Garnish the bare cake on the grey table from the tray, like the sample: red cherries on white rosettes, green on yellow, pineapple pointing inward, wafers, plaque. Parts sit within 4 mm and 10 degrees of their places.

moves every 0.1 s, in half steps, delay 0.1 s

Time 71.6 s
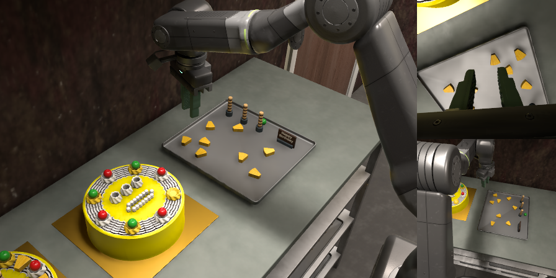C540 R498662464500600500446500584028e556566402

R580490567
R581494568501496499500
R581498568
R580508567
R578516566501498501500
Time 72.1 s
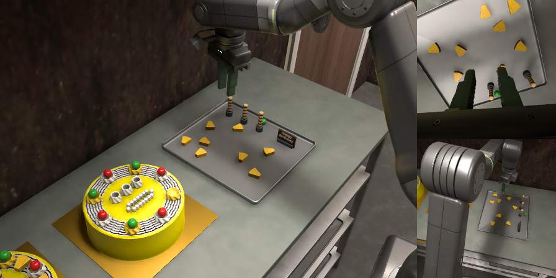C540 R520660483500600500443500582028e566565411

R577528561501496501500
R574540559
R567554555501498499500
R558568549501496499500
R545580537
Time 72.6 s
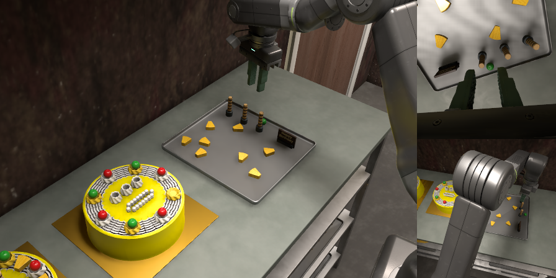C540 R540669501500600500442500581028e572570423

R535588527500498500500
R522584515500498500500
R513572507
R504550501503498500500
R503532500
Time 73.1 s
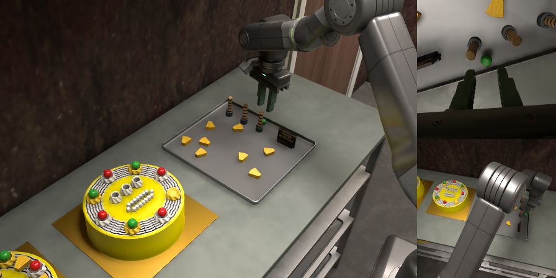C540 R549693508500600500440500580028e571582435

R501514499
R500504497500500500500
R500498497
hold
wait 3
R500498494
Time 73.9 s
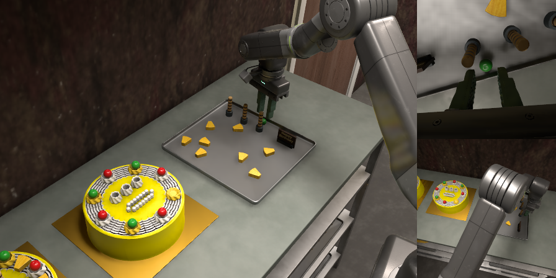C540 R549697508500600500439500579028e571583436

hold
hold
hold
R500512497
R498526496
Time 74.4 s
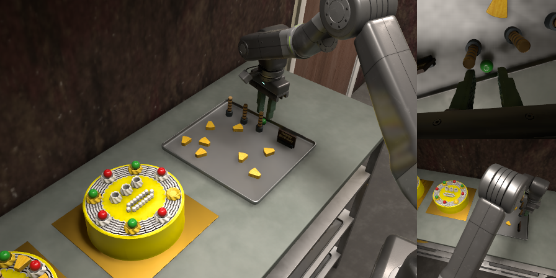C540 R549698508500600500439500579028e571583436

R500530497
R500524497500500500490
R500514497
R499506499
hold
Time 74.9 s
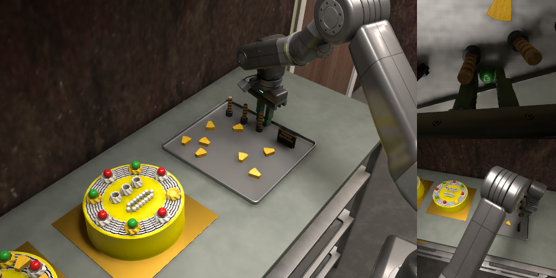C540 R549703507500600500439500579019e569587438

R501500499
hold
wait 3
R501486499
R500468497
R500442497
